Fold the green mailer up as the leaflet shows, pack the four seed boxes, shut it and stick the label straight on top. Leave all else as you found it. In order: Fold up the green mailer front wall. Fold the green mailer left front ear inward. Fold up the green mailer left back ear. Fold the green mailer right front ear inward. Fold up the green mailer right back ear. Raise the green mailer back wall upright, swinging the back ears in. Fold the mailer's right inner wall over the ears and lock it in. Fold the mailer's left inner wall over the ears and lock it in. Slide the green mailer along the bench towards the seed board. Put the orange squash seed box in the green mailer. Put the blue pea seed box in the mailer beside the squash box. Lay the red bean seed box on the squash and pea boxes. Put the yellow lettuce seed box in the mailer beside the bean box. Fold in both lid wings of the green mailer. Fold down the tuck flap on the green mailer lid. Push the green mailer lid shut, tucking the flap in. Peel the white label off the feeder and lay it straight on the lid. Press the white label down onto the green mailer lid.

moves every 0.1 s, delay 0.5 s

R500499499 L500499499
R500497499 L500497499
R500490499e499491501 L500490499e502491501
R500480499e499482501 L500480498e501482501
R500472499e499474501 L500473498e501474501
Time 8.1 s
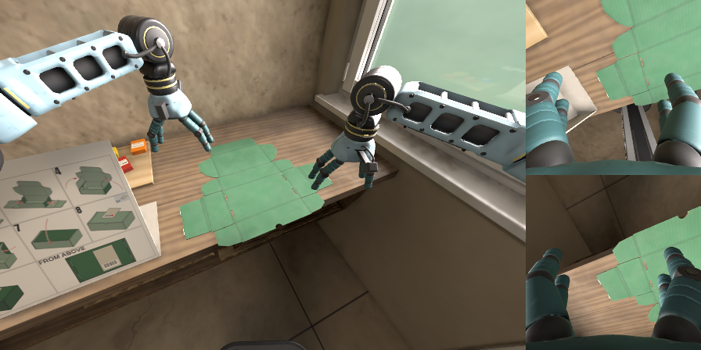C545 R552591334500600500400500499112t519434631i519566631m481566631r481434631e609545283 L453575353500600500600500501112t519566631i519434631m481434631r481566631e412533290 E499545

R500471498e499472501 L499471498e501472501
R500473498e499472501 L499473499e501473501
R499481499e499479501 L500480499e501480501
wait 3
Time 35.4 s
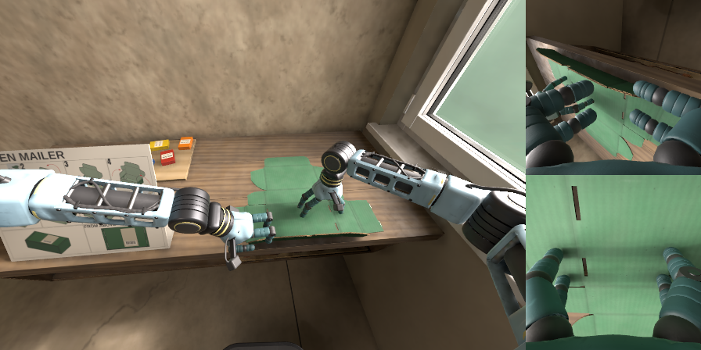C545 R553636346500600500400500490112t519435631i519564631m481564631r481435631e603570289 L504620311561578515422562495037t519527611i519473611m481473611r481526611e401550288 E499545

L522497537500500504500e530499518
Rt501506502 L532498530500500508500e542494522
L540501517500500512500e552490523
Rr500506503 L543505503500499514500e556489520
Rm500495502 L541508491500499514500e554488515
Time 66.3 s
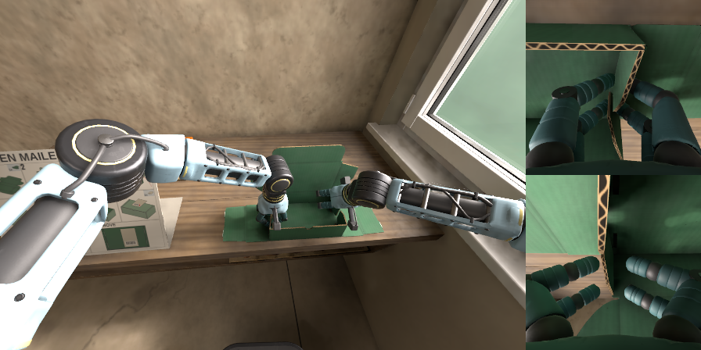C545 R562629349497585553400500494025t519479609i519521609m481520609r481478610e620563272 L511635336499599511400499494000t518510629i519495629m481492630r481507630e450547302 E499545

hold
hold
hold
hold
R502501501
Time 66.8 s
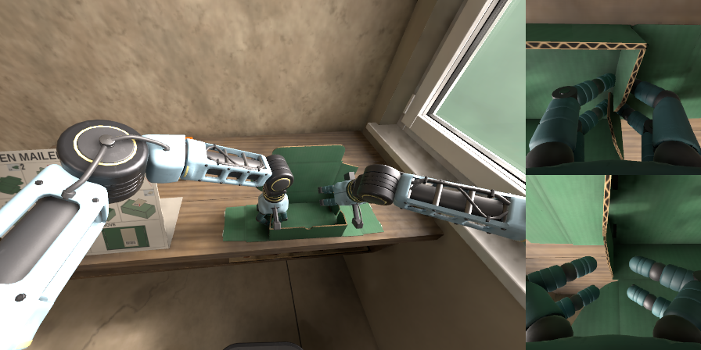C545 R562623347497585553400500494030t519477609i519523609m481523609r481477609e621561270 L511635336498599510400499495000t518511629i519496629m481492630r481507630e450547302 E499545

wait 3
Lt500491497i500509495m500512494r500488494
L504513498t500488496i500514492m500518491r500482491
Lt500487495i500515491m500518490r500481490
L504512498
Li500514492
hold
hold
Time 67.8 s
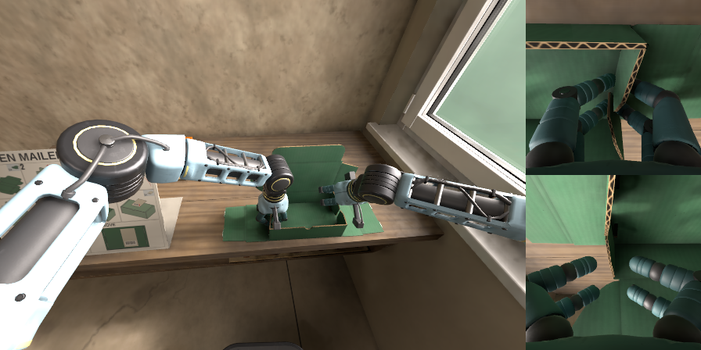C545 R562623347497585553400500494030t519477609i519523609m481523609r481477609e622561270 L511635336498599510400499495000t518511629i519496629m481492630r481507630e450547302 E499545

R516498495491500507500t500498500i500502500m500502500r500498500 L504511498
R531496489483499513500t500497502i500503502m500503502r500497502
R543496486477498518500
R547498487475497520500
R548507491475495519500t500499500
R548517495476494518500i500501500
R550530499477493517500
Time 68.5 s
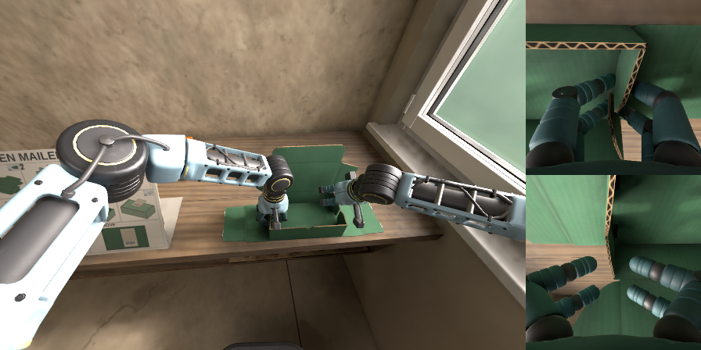C545 R564623346496586551400499494031t519477609i519523609m481523609r481476609e622560269 L511635336498599510400499495000t518510629i519496628m481493629r481507629e450547302 E499545

R549535501479493515500
R535527501486495511500
R519515500
hold
hold
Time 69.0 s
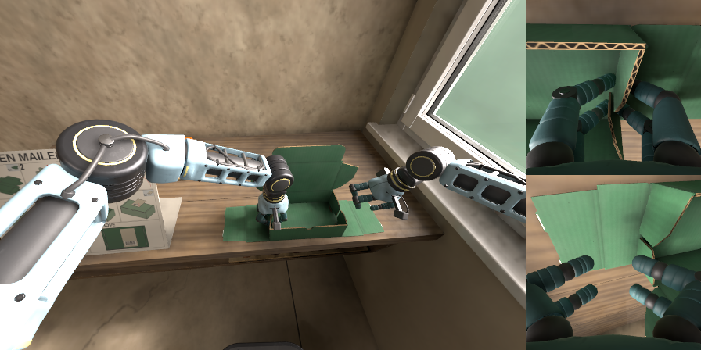C545 R582625340470594518405470495036t519474611i519526611m481526611r481474611e626559261 L511635336498599511400499495000t518510629i519496628m481493629r481507629e449547302 E499545

hold
hold
R499510500
R498519500
R494518499e497503506
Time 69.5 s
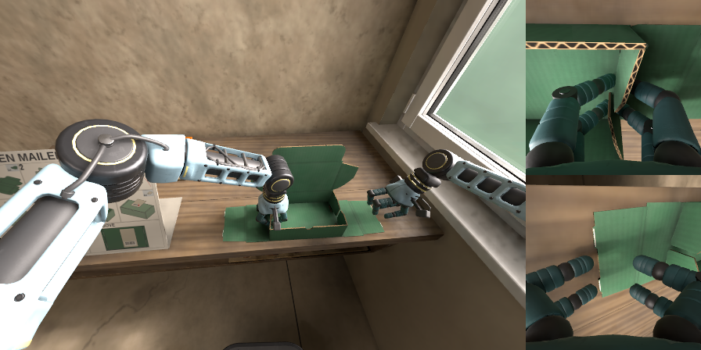C545 R595634340455589498411455496037t519474611i519527611m481526611r481474611e622564267 L511635336498599511400499495000t518510629i519496628m481493629r481507629e449547302 E499545

R490510499
R486504499
R485503499t500499501
R489502500r500498501
R492501500
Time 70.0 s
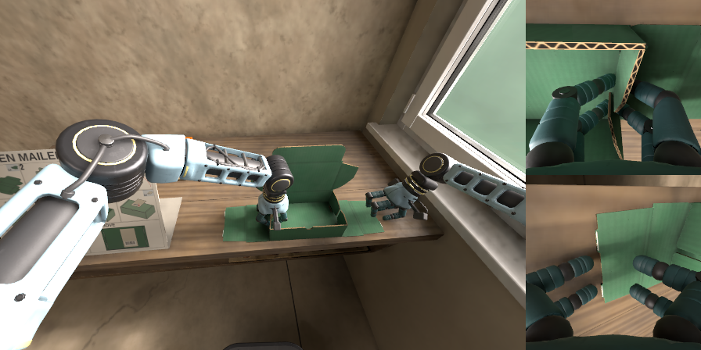C545 R594638339456590498410456496037t519474611i519527611m481526611r481474611e622565268 L511635336498599511400499495000t518510629i519496628m481493629r481507629e449547302 E499545

R493499500t500499501r500498501
R492496500500500500500t500499501
R490491500500500495500r500499501
R488485500501500489500
R483479499501500483500t500502499i500497499m500498499r500503499
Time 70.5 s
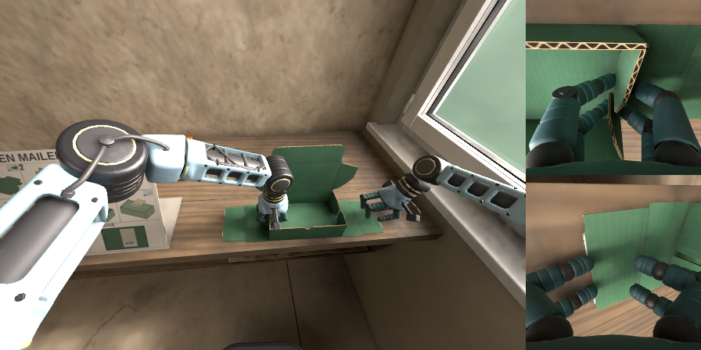C545 R591638340457590498410457496037t519474610i519527611m481526611r481474610e621564269 L510635336498599511400499495000t518511629i519497628m481493629r481507629e449547302 E499545

R478477499501500480500t500506497i500493497m500494497r500508496
R480483499501500485500t500509496i500489495m500490495r500513494
R485493500501500492500t500510495i500490495m500490495r500514493
R491501500500500498500t500506498i500497499m500496499r500509497
Rt500505498i500497499m500497499r500507497
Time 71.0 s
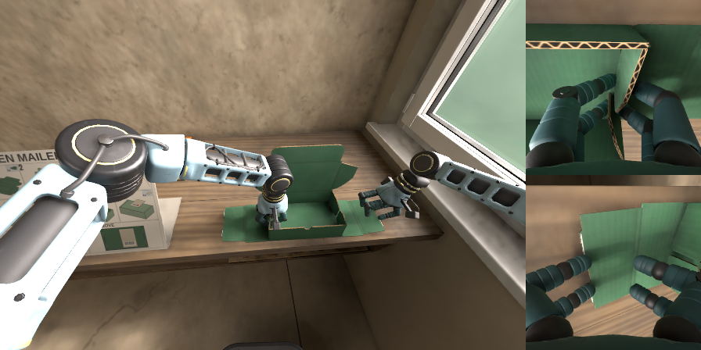C545 R589635339464593498407464496039t519471613i519527611m481526611r481471613e621563268 L510635336498599510400498495000t518511629i519497628m481493629r481507629e448547302 E499545

Rt500502500i500499501m500499501r500503500
Rt500501500i500500501m500500501r500502500
Rt500500501i500502501m500501501r500500501
Rm500502501
R503505500499500506500t500499501i500502501m500502501r500499501
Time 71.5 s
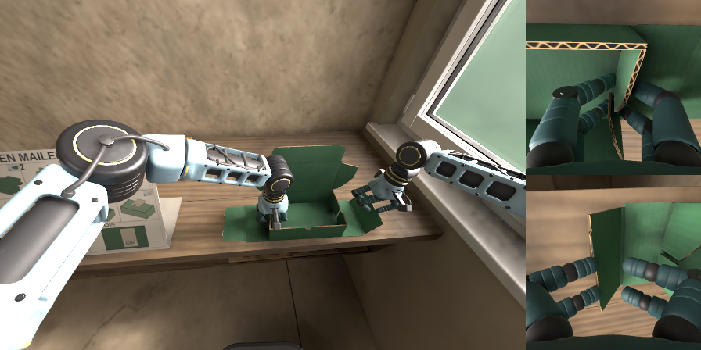C545 R586629339481598499402481496021t519479608i519517607m481517606r481479608e621559270 L510635336498599511400499495000t518511629i519497628m481493629r481507629e449547302 E499545

R516506500499500516500i500502501m500502501
R525512501498500525500r500500502
R525524501499500529500
R514528501500500525500
R495521500500501515500t500495503i500508503m500508503r500494502
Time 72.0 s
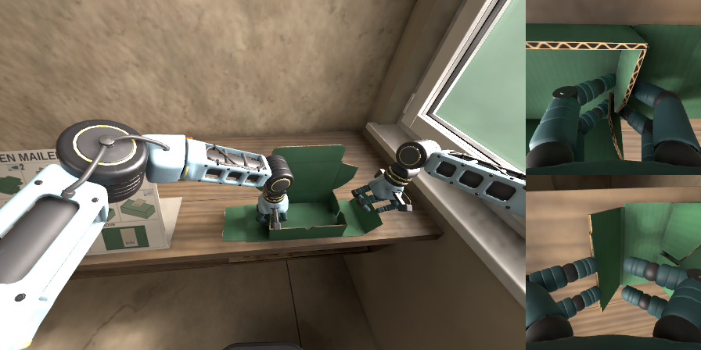C545 R586629339481598499402481496022t519479607i519517608m481517608r481479607e621559270 L510635336498599511400499495000t518511629i519497628m481493629r481507629e449547302 E499545

R481504499500501505500t500495502i500507502m500508502r500495501e499500502
R474487497501500497500
R474478496501500491500t500500499i500501499m500502499r500500499
R476478497501500486500t500501500
R479484498501500482500t500503499i500496498m500495498r500505498
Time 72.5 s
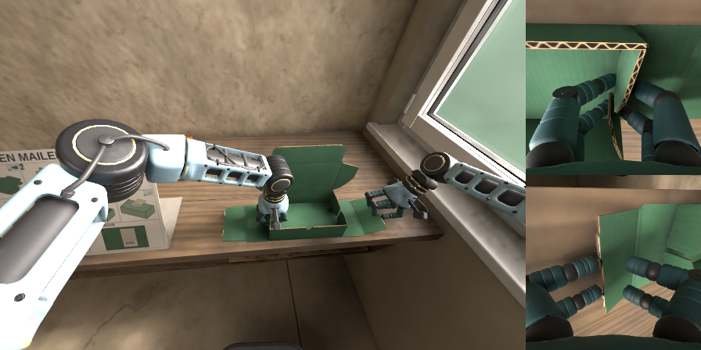C545 R592636339449586497414449496024t519478608i519519608m481518608r481479609e622564268 L511635336498599511400499495000t518511628i519497628m481493629r481507629e449547302 E499545

R482491498501500481500t500506497i500492496m500491496r500509496
R486497499501500482500t500507496i500490495m500490495r500511495
R489501499501500484500t500505497r500508496
R493503500500500486500t500506498i500493497m500493497r500509497
R496504500500500489500t500506498i500495498m500494498r500508497
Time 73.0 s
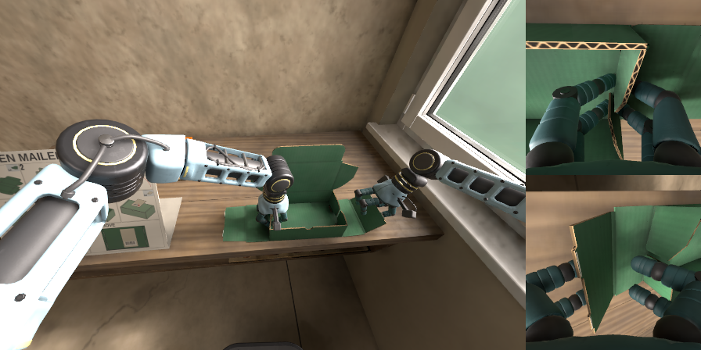C545 R583631338457590498410457496034t519474610i519524609m481525609r481475610e622562267 L511636336498599511400499494000t518511629i519497628m481493629r481507629e449547302 E499545

R500505500500500491500i500496499m500495499
R502505500500500493500t500505498i500496500m500496500r500506498
R504505500500499494500t500505499i500496500m500496500r500506499
R505505500500499494500i500496500
R506505500500500494500t500504499i500496500m500497500r500505499
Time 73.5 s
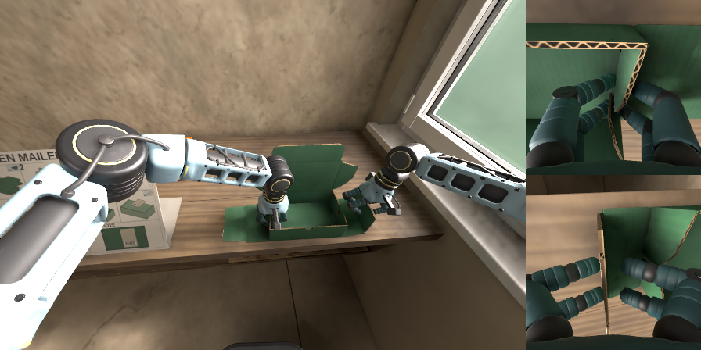C545 R578630338481598499402481496015t519482607i519514604m481514604r481484606e621560270 L511636336498599511400499494000t518511629i519497628m481493629r481507629e449547302 E499545

R506505500500500494500t500503499i500496500m500496500r500505499
R505504501500500495500t500503500r500505499
Rt500503499i500497499m500496499r500506498
Ri500497499
Rt500503499
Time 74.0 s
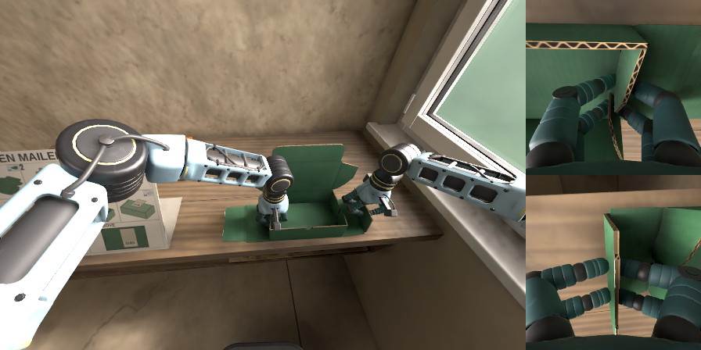C545 R580632338491600500401491496003t519489606i519508604m481508604r481491604e620559272 L511636336498599511400499494000t518511629i519497628m481493629r481507629e449547302 E499545

hold
R500501500i500497498m500496498
hold
hold
R495492500500500498500
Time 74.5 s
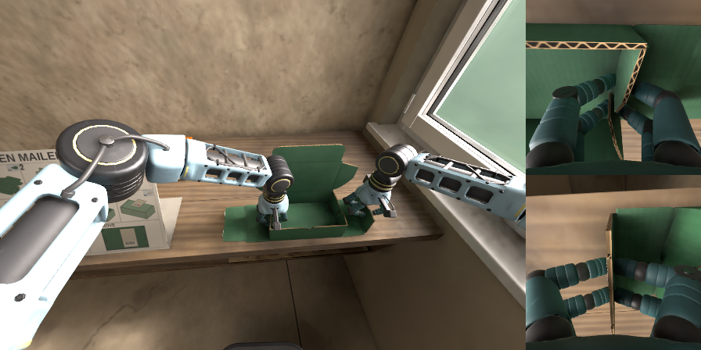C545 R581633338496600500400496496000t519491606i519506605m481507605r481492606e619559273 L511636336498599511400499494000t518511629i519497628m481493629r481507629e449547302 E499545

R489483499500500496500e497492505
R483477499500500494500r500506496e494489510
R479477499500500493500m500496497
R476480499500500492500
R473482499500500492500i500496497
R472485499500499492500m500495496
R470488499500499492500t500502499
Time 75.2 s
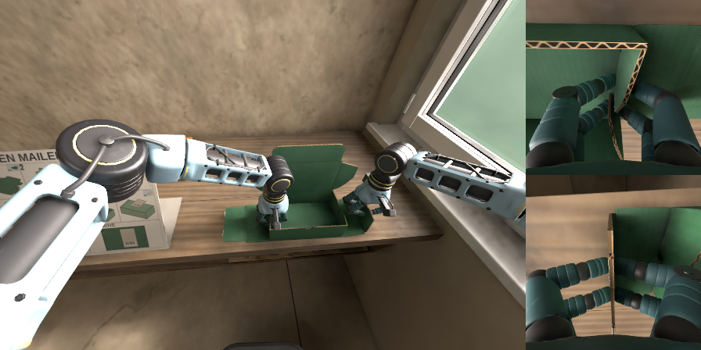C545 R580630338498600500400498496000t519491607i519506605m481507605r481492606e619559273 L511636336498599511400499494000t518511629i519497628m481493629r481507629e449547302 E499545

R469492499500500493500
R471496499500500495500i500496497m500496496r500504497
R486499500499500501500t500501500i500499499m500498499r500502499
R505501501499500506500t500499500i500501500m500501500r500499500
R519502502499500510500t500498500i500502500m500502500r500498500
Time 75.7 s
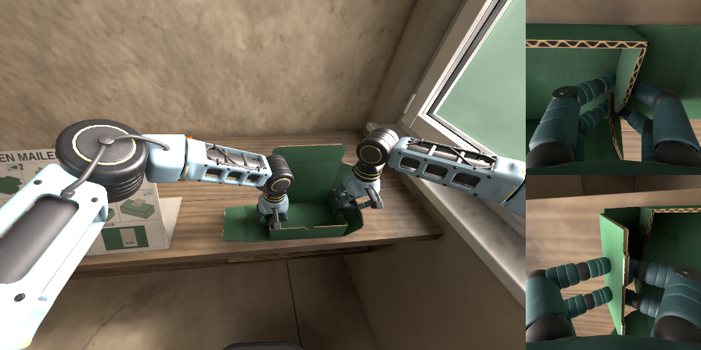C545 R571621337509600501401509496000t519491607i519507606m481507606r481492606e614554280 L511635336498599510400499495000t518511628i519497628m481493629r481507630e449547302 E499545

R525502502499500511500t500499500i500500499m500501499r500499500
R525502502499500512500t500497500i500502499m500502499r500497500
R524501501499500512500t500494501i500507500m500506500r500494501
R521498501499500515500t500493502i500508502m500508502r500493502
R519496500499500518500t500494502i500508502m500508502r500493502e517501478
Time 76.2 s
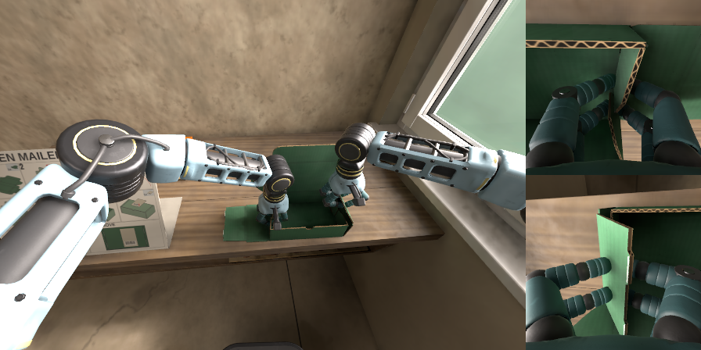C545 R563618337514599500401514496001t519491607i519508607m481508607r481491606e610554284 L511635336499599510400499495000t518510628i519497628m481493629r481507630e450547302 E499545

R517493499499500520500t500495501i500507502m500507502r500493502e515500478
R515491499499500521500t500494500i500507501m500507501r500493501
R515491499499500522500t500495500i500506501m500506501r500494501
R517493499499500523500t500495501i500506501m500506501r500495501
R522498499499500523500r500496501
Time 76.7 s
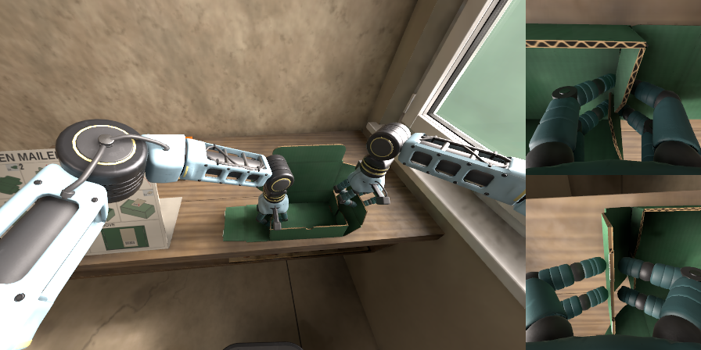C545 R572619337496600499400496496013t519485608i519514607m481514607r481486607e618555275 L511635336498599510400499495000t518510628i519497628m481493629r481507630e449547302 E499545

R527501500499500523500t500496502i500504502m500504502r500496502
R533504500499501523500r500497502
R534505500499501522500
R525504500500501516500t500499501
R513502500500500508500
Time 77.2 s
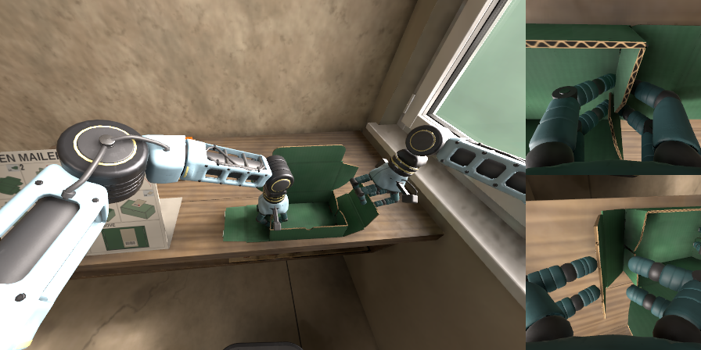C545 R578615336465594498406465496030t519477609i519523609m481523609r481477609e623557266 L511636336498599510400499495000t518510628i519497628m481493629r481507630e449547302 E499545

R504501500
hold
hold
hold
hold
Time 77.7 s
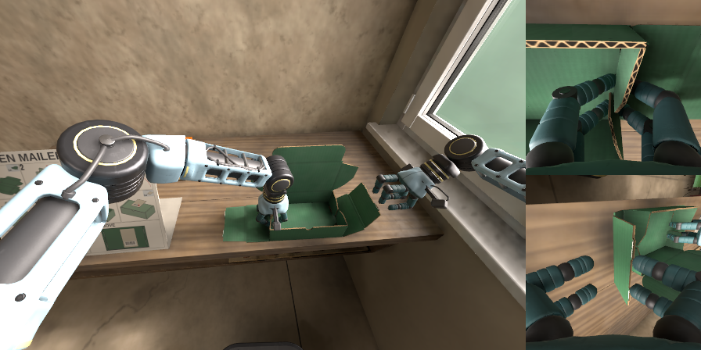C545 R590616336437577498423437497037t519474611i519526611m481526611r481473611e625560262 L511636336498599510400499495000t518511628i519497628m481493629r481507630e449547302 E499545

hold
R499501499
hold
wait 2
R508513501499500503500
R514525502499500506500
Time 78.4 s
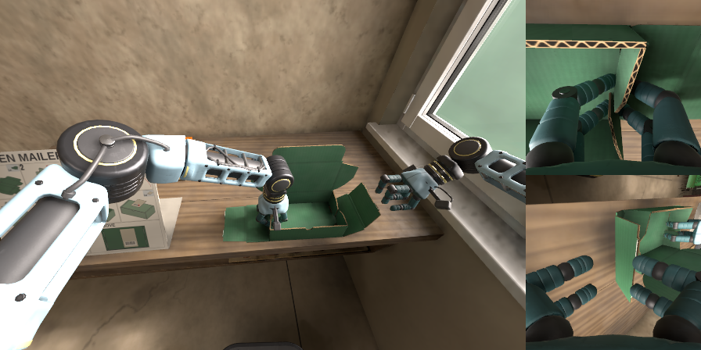C545 R591616336435576497424435497037t519473611i519526611m481527611r481473611e625560263 L511636336498599510400499495000t518510628i519497628m481493629r481507630e449547302 E499545

R511535502499500508500
R501536501500500508500
R487527499
R475516499e499503501
R467504499e501498500
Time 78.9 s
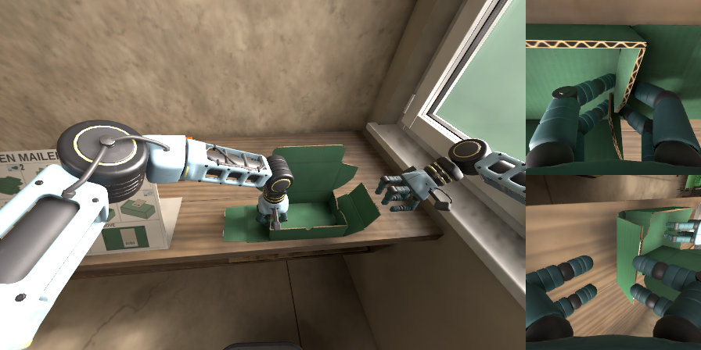C545 R592618336434575497425434497037t519473611i519526611m481527611r481473611e625561263 L511636336498599510400499495000t518510628i519497628m481493629r481507630e449547302 E499545

R465497499e501496500
R465491499
R466489499
R465488501500500499500
R464489501501500497500
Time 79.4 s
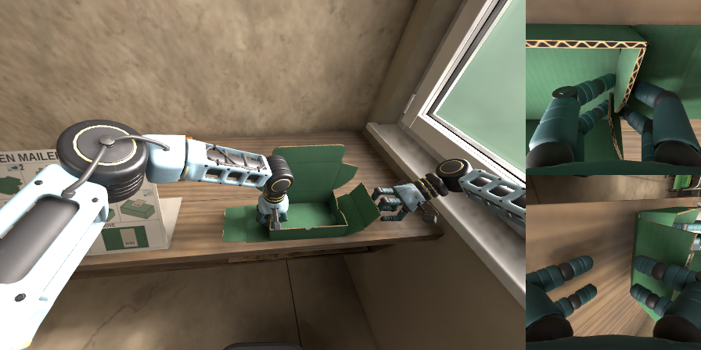C545 R588629336428569497431428497037t519473611i519526611m481527611r481473611e622566266 L511635336498599510400499495000t518511628i519497628m481493629r481507630e449547302 E499545

R463493502503502489500
R464497502506504480500
R468503504511506471500
R474508506516508466500e497485509
R481513509521508463500i500504503
